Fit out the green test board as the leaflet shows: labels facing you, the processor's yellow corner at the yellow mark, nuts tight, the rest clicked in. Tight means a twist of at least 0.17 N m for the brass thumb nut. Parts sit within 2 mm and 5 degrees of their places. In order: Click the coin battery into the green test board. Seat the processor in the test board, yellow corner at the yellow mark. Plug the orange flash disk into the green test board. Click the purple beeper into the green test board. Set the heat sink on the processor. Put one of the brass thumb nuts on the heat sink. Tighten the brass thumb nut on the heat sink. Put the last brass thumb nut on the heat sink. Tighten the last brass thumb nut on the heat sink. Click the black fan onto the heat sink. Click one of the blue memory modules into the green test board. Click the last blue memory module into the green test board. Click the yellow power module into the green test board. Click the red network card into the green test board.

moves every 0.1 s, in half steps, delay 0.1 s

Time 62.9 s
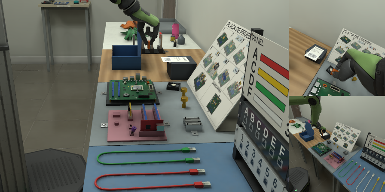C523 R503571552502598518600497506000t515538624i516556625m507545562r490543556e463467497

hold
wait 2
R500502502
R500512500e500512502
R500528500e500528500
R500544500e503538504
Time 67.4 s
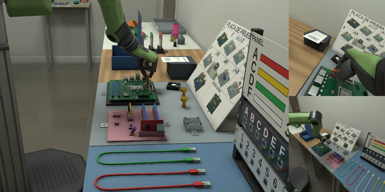C523 R504604551505598517600494503000t515538624i516556625m507545562r490543556e462502497

Rt505529486i506471485
Rt505530486
Ri506471484
Rr500500499
hold
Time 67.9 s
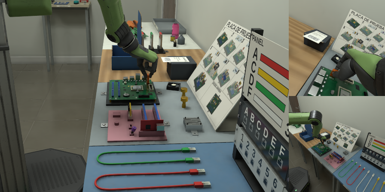C523 R504604551505598517600494503000t515539624i516555625m507545563r490543556e462502497

hold
R500504500e500506500
R500510500e500510500
R500510500e500510500
Re500506500
hold
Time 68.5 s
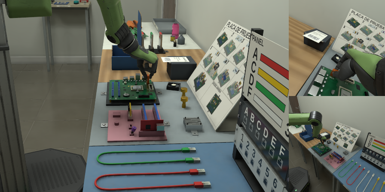C523 R504605551505598517600494503000t515539624i516555625m507545563r490543555e463503497

hold
hold
R498500500
R498498500
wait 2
R500500500
